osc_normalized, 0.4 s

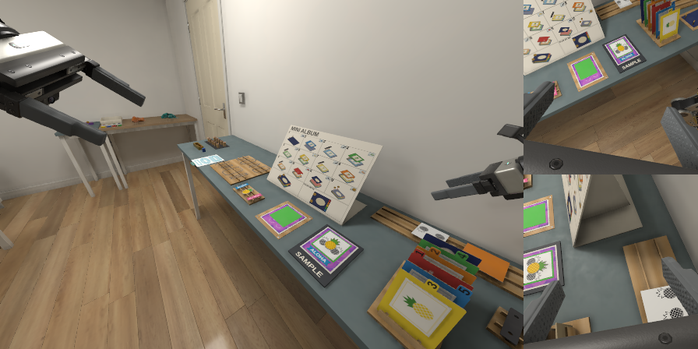R 448 -520 1011, 64 32 -70, 44 -90 -1, 100. L 440 178 1205, 13 -78 -61, -95 8 -31, 110. Base. Camera 130 -11 1246, 88 -10 -46, -12 -99 0

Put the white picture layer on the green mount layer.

[0.000, -0.348, -0.466, 0.006, -0.002, -0.012, -0.82, 0.000, 0.000, 0.000, 0.000, 0.000, 0.000, -1.00, 0.000, 0.000, 0.000]
